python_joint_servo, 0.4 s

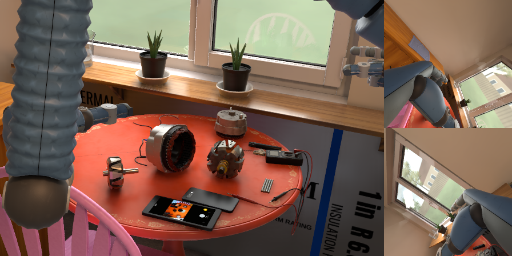R joints 86 39 54 133 -31 93 23, 636 -81 364, 70 72 -1, 72 -69 3, 110, tips 27 -18 196, 27 167 197, 11 70 123, -18 65 107. L joints 131 47 -40 109 -69 90 103, 556 626 338, 67 -74 -2, -73 -67 11, 154, tips 26 17 196, 37 -167 199, 7 -168 200, -22 -169 194. Torso joints 331. Camera -304 768 671, 84 -37 -39, -38 -92 5
right.servo_j([1.499, 0.685, 0.939, 2.323, -0.536, 1.624, 0.400])
right.gripper.move(0.110)
right.move_thumb(0.027, -0.018, 0.196)
right.move_index(0.027, 0.167, 0.197)
right.move_middle(0.011, 0.070, 0.123)
right.move_ring(-0.018, 0.065, 0.107)
left.servo_j([2.278, 0.827, -0.700, 1.909, -1.209, 1.568, 1.795])
left.gripper.move(0.154)
left.move_thumb(0.026, 0.017, 0.196)
left.move_index(0.037, -0.167, 0.199)
left.move_middle(0.007, -0.168, 0.200)
left.move_ring(-0.022, -0.169, 0.194)
torso.move(0.331)

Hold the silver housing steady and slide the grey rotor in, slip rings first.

right.servo_j([1.584, 0.683, 0.903, 2.281, -0.521, 1.456, 0.362])
right.gripper.move(0.086)
right.move_thumb(0.027, -0.003, 0.198)
right.move_index(0.027, 0.147, 0.200)
right.move_middle(0.011, 0.070, 0.119)
left.servo_j([2.266, 0.782, -0.656, 1.892, -1.201, 1.568, 1.677])
